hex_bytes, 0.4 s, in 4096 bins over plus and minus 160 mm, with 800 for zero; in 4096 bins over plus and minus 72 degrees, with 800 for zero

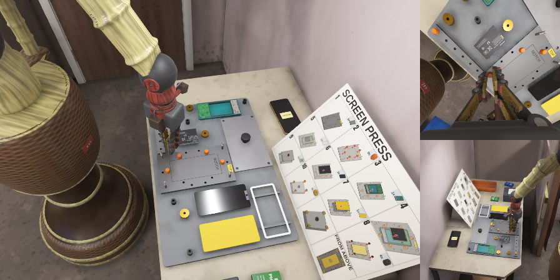R -104 705 480, 0 100 1, 87 1 -49, 12. Base. Camera 779, 1 82 58, 100 -2 0

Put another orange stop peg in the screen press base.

594B18864800800800F32800800800
